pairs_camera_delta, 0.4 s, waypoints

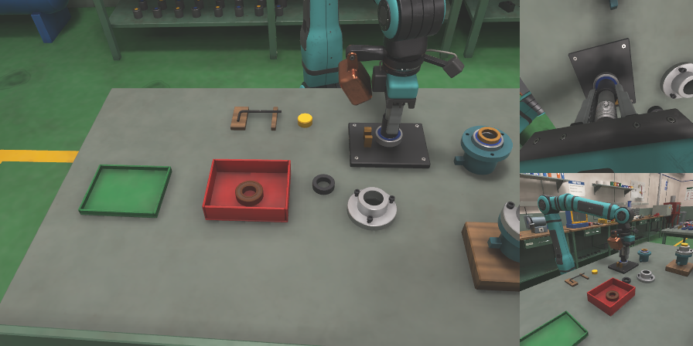R 252 -101 883, 7 68 73, -10 73 -68, 33. Camera 662, -7 -68 -73

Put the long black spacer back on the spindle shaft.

position x=+0 y=+0 z=+0 grip=+16
